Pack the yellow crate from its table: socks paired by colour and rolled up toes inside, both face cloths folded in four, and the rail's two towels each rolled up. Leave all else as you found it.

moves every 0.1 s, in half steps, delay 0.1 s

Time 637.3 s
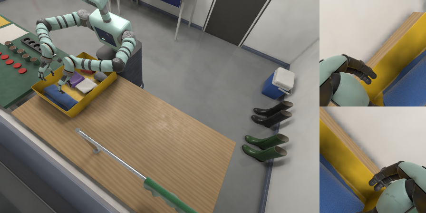C558 R319718436496600494447492415049t513509605i518570605m503571606e297677525 L357718412496600493553508585052t513493604i518428605m504428605e447677436

R525472537t500499500m500499500 L522472535498500501500t500499500i500501500
R526474540499500502500 L526474540498500501500t500496500i500503500
R527474542i500499500 L527474542t500501500i500501500
R530476546498500501500t500501500m500499500 L530476546498500501500
R530478548498500501500t499500500 L530478548t500501500m500501500
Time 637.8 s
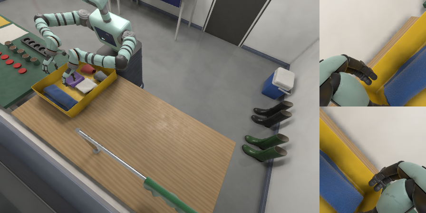C558 R325712446494599491447490416049t513508605i518570605m503570606e295672529 L363712422495599491553511584048t513490604i518431605m504430605e452672436

R533480551499500502500t500501500 L533480551499500502500
R536484554 L534484555t500499500i500501500
R534486553t500504500i500497500m500498499 L534486553500500500500i500501500
R532488547500500500500t500501500i500499500m500499500 L532488547500500500500i500501500
R526492540 L526492540i500499500
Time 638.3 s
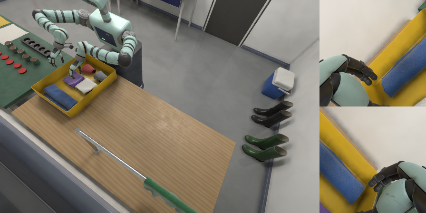C558 R334708461493599489448487416045t513511605i518567605m503569605e293665535 L373708436492599488552514584047t513490604i518432605m504431605e460666437

R519494530500500500500i500501500 L519494532499500498500i500499500
R511496516 L509496518
hold
R502498501
hold
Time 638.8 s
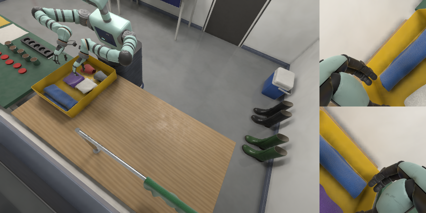C558 R337708464493599489447487416046t513510605i518568605m503569606e293664536 L375707440493599488552514584047t513490604i518431605m504431605e460664437

R501498502 L500498500t500498500i500502500m500502500
R496506495499500502500t500505500i500497500m500498500 L496506493499500502500t500496500i500503500
R491514484t500502500i500498500m500497500 L491516484t500498500i500502500m500502500
R485524475496502501500t500503500i500498500m500498500 L485524477496500501500t500498500i500502500
R482530472494500502500t500507499i500495500m500496499 L482530472497500503500t500493499i500505499m500503499
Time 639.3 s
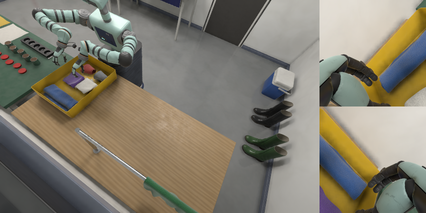C558 R335710462492599488447486416042t513513605i518566605m503567606e293665535 L373710438492599487552515584043t513488604i518433605m504433605e460666437

R482532472495500504500t500504500i500496500m500496500 L482534472497500503500t500496500i500504500m500505500
R482534472495500504500t500504500m500497500 L482534472495500504500t500496500m500502500
R484536473495500504500t500501500i500498500 L482534474495500504500t500500501m500501500
R485536475495500504500t500504500i500495500m500495500 L484534473495500504500t500497500i500504500m500505500
R485534477495500504500t500504500m500495500 L485536475495500504500t500496500i500505500m500505500
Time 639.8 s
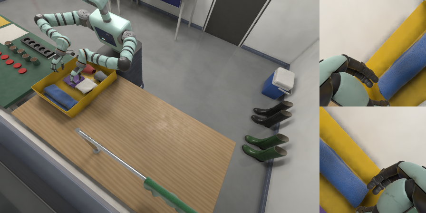C558 R330720453489598484448481417032t513518604i518562605m503563605e293674532 L368720429490598484552519583034t513483605i518437605m504436605e457674435

R486534479494500502500t500504500i500495500m500495500 L486536479495500504500t500495500i500505500
R486536481494500502500t500504500i500495500m500495500 L487534483495500505500t500496500i500505500m500505500
R489536484495500504500t500501500i500499500m500499500 L489534484495500505500t500496500i500505500m500505500
R492534486495500504500t500507499i500496499m500497499 L492534486495500504500t500496500i500505500m500505500
R492534488495500504500t500504500i500495500m500495500 L492536488495500504500t500496500i500505500m500505500
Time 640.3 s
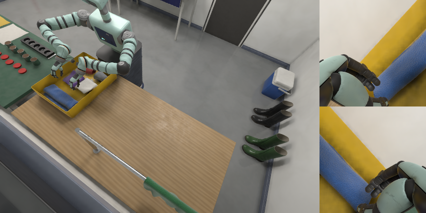C558 R326732446486597480448476418020t513523604i518555605m504556605e294684530 L364732423487597479551525582019t513477605i518446605m504445605e455685435

R495536491t500504500i500496500 L493538490t500496500m500504500
R493536491498500501500t500503500i500496500m500495500 L495536491m500501500
R496538493t500502500i500499500m500499500 L496536493t500492498i500505498m500502499e492518502
R496536495t500506498i500496499m500498499 L496536495t499497500i500502500m500503500
R496534495t500502500i500498500m500498500 L497534497t500497499i500502500m500501500
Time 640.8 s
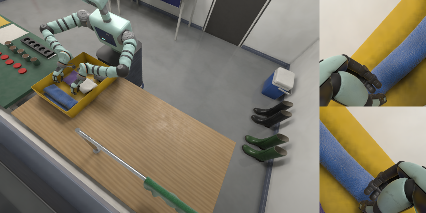C558 R324743444486597479448474418009t513529604i518550605m504551605e295692529 L362743420486597478551526582007t513469604i518452604m504449605e453691436

R496532495t500503499i500498499m500498499 L496532495t500501501i500499501m500501501
R497530497t500498501i500500501m500499500e507516494 L497530497t500498500i500501500m500501500
R498528499t500501500i500499500e505512495 L499528496t500493498i500504498m500503499
R499520496t500507498i500495498m500498499 L497520497t500501500i500500501m500501500
R498510494t499500500i500499500m500501500 L496510495t500502501i500499501
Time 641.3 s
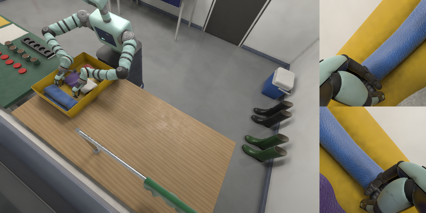C558 R323752442486597478448474418003t513532604i518547604m504549605e296696528 L361752418486597478551526582001t513466603i518454604m504452605e451697436

R493502491t500504499i500497499m500499500 L495502491i500498501
R490496488t500496501i500503501m500501501 L492498488
R489494484t500501500i500501500 L490494486
R489494482t500497501i500503501 L489494484
R491494484 L489494484
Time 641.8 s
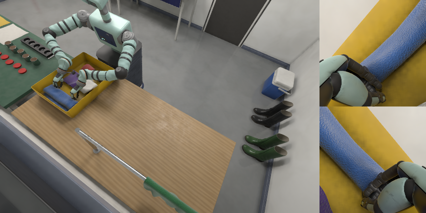C558 R320752438486597479448474418003t513532603i518547605m504549605e297696527 L358752414486597478551526582006t513470605i518452605m504451605e449697437

R492492486 L491492484
R492492486501500498500 L492490486502500499500
R492490488 L492490488503500497500
R490488488502500499500 L490488488e484486502
R491488490504500499500 L491488490502500499500
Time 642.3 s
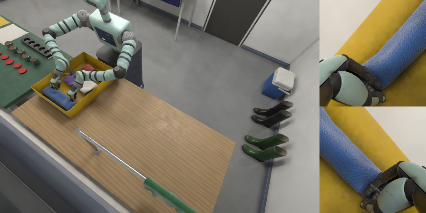C558 R318750433487597480448476418005t513531604i518548605m504549605e299695525 L356751410487597480551524583006t513470605i518452605m504451605e446695437

R493488491 L493488490504500499500
R495488491501500498500 L495488491
R496488493 L496488493501500498500
R497490497502500499500 L499490496
L500494500
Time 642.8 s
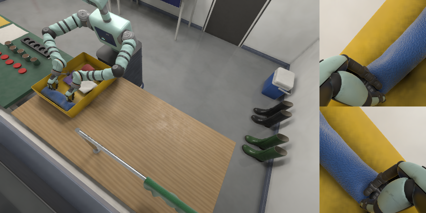C558 R316748431489598482448479417005t513531604i518548605m504549605e299693524 L354748407489598482551521583006t513470605i518452605m504451605e444693437

R502496501
hold
hold
R498496499 L499496498
R496496495 L496494495502502499500
R495494491501500498500 L493494491
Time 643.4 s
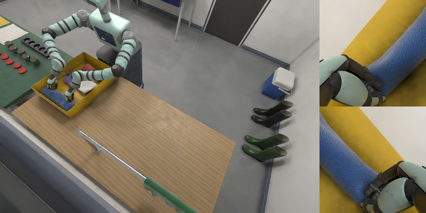C558 R315748430489598483448479417005t513531604i518548605m504549605e300693523 L353748406489598483552520583006t513470605i518452605m504451605e444692437

R493492491 L495494491502500499500
R494492493502500499500 L496490493502500499500
R495490495501500498500 L497488497503500497500
R497486497501500498500 L498488499503500497500
R500484500504500499500 L500484500
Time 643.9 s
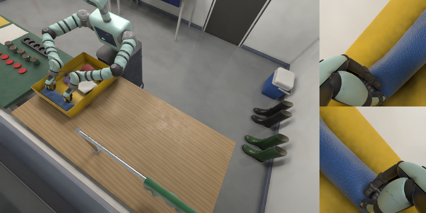C558 R314747428491598484447482417005t513531604i518548605m504549605e300692522 L352747404491598485552517583006t513470605i518452605m504451605e442691437

R503478503 L502478501502500499500
R504472505501500498500 L503472503504500499500
R502468506503500497500e499478498 L504466505503500497500
R504464505t500497500i500502500m500502500 L504464507t500502500i500498500m500498500
R507460509 L505460509
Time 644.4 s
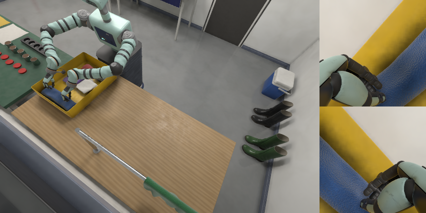C558 R314740429492599487447485416006t513530604i518549605m504549605e300687522 L352740405492599488553515584007t513470605i518451605m504451605e443687437

R510456512t500496500i500503500m500503500 L510456512i500498500
R512450520i500503500 L514452519t500503500i500497500m500497500
R515446525t500497500i500504500m500503500 L515446525i500498500m500498500e512466497
R519446530t500497500i500504500m500503500 L519444530t500504500i500496500m500496500
R519448532t500497500m500503500 L519446532t500502500i500498500m500499500
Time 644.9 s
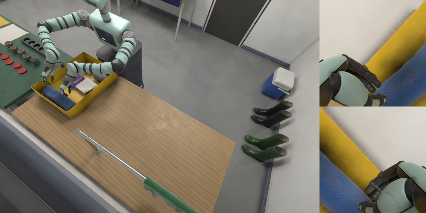C558 R317728433492599487447485416015t513526604i518553605m504553605e298681524 L355728409492599487553515584013t513473605i518448605m504448605e446681436

R521454531t500496500i500503500m500504500 L521454531t500505500i500495500m500496500
R522460533i500503500e495472512 L522462533t500502500i500498500m500499500
R522466535t500496500i500504500m500504500e497470511 L522466535t500505500i500495500m500495500
R522468535e497474511 L523470537t500501500i500499500m500498500
R525472537500500500500t500496500i500503500m500503500e495482512 L523472537500500500500t500505500i500496500m500495500
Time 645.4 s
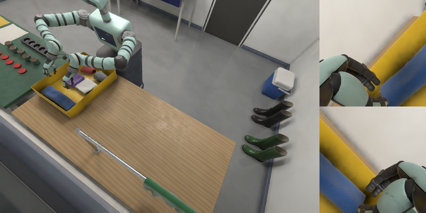C558 R323717443492599487447485416025t512521604i518558605m503559605e295671530 L362717419492599487553515584024t512479605i518442605m504442605e452672436

R525474539i500503500m500503500 L525472539t500502500i500499500m500499500
R527474542t500496500i500504500m500503500 L526474540500500500500t500505500i500495500m500496500
R529474544501500502500m500503500 L529474544498500501500t500501500i500499500m500499500
R530478546499500502500t500496500i500503500m500503500 L530478548t500505500i500495500m500495500
R530480548i500502500m500503500 L530480548t500501500i500499500m500499500
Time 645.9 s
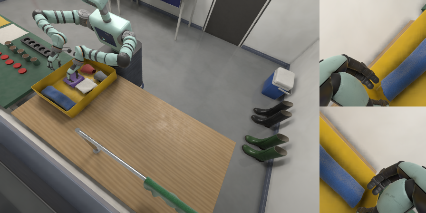C558 R330711454491599486448483417035t512516604i518563605m503563605e294666534 L369711430491599486553517583032t512483605i518439605m504439605e458666437

R533482549t500496500i500503500m500503500 L531482550500500500500t500505500i500495500m500495500
R533484549500500500500m500503500 L533484549t501502500i500499500m500499500
R532488547t501497500i500503500m500503500 L532488547t501505500i500496500m500495500
R529492544i500503500 L529492544t500502500i500499500m500499500
R523494537t500498500m500502500 L523494537500500500500t500504500i500496500m500496500
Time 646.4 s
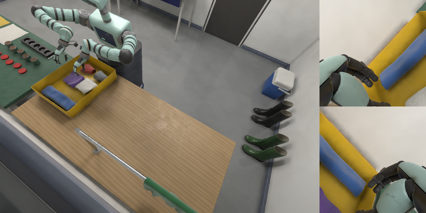C558 R338708466491598485448482417042t513512604i518566605m503567605e294661536 L376708442490598486553517583041t513487605i518434605m504434605e461661438

R518496528500500500500 L516496529
R511496516 L509496516
hold
hold
R502498501
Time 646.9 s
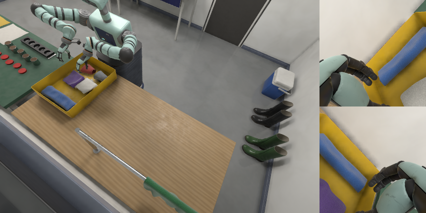C558 R341707471491598485448482417045t512511604i518568605m503568605e294658537 L379707447490598486553517583046t513490605i518431605m503431605e462659439

hold
B500502500
B500506500
B500511500
L506498500 B500516500
